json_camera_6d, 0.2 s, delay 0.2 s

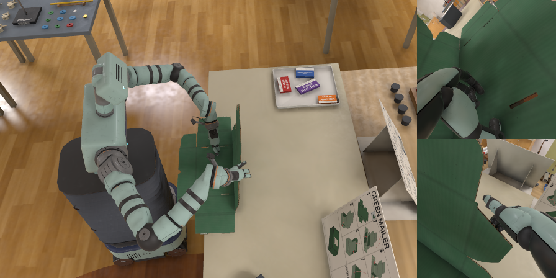R 96 137 1523, -8 16 98, 99 -4 9, 0, tips 54 81 67, 19 68 88, 4 70 93. L 30 49 1850, 11 59 80, -27 -76 59, 28, tips 12 -12 90, 13 -67 91, 5 -36 62. Base. Camera 1519, -11 -59 -80
{"right": {"position": [0.096, 0.137, 1.523], "rotation": [-0.054, -0.987, 0.153, 0.995, -0.040, 0.091], "gripper": 0.000, "thumb": [0.054, 0.081, 0.067], "index": [0.019, 0.068, 0.088], "middle": [0.004, 0.070, 0.093]}, "left": {"position": [0.030, 0.049, 1.850], "rotation": [-0.956, 0.282, -0.077, -0.271, -0.760, 0.591], "gripper": 0.028, "thumb": [0.012, -0.012, 0.090], "index": [0.013, -0.067, 0.091], "middle": [0.005, -0.036, 0.062]}, "base": [0.000, 0.000, 0.000]}

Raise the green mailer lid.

{"right": {"position": [0.043, 0.137, 1.523], "rotation": [-0.013, -0.988, 0.156, 0.986, 0.014, 0.169], "gripper": 0.000, "thumb": [0.054, 0.081, 0.067], "index": [0.020, 0.066, 0.087], "middle": [0.004, 0.070, 0.093]}, "left": {"position": [0.031, 0.054, 1.858], "rotation": [-0.956, 0.282, -0.080, -0.274, -0.762, 0.587], "gripper": 0.029, "thumb": [0.014, -0.011, 0.091], "index": [0.012, -0.068, 0.094], "middle": [0.005, -0.037, 0.063]}, "base": [0.000, 0.000, 0.000]}
